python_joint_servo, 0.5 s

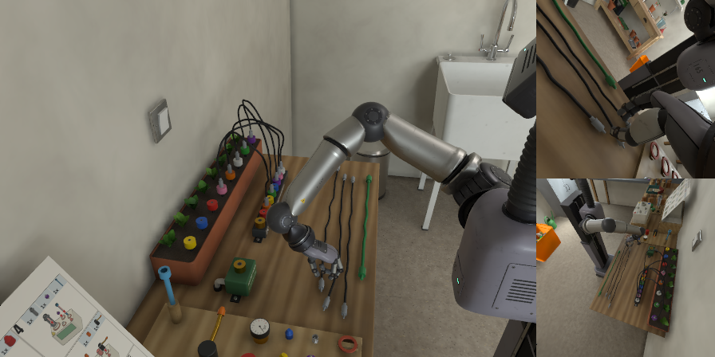R joints 118 19 41 93 148 83 34, 394 -71 59, 0 3 -100, -99 -13 0, 20, tips 13 23 104, 20 56 106, 5 56 105, -8 34 56. Torso joints 730. Base. Camera 325 628 808, 23 -80 -56, -97 -24 -5
arm.servo_j([2.068, 0.326, 0.724, 1.625, 2.577, 1.440, 0.600])
arm.gripper.move(0.020)
arm.move_thumb(0.013, 0.023, 0.104)
arm.move_index(0.020, 0.056, 0.106)
arm.move_middle(0.005, 0.056, 0.105)
arm.move_ring(-0.008, 0.034, 0.056)
torso.move(0.730)
base.move(0.000, 0.000, 0.000)

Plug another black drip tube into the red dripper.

arm.servo_j([1.984, 0.336, 0.678, 1.590, 2.526, 1.377, 0.571])
arm.gripper.move(0.021)
arm.move_thumb(0.013, 0.023, 0.105)
arm.move_middle(0.005, 0.056, 0.106)
arm.move_ring(-0.008, 0.034, 0.055)
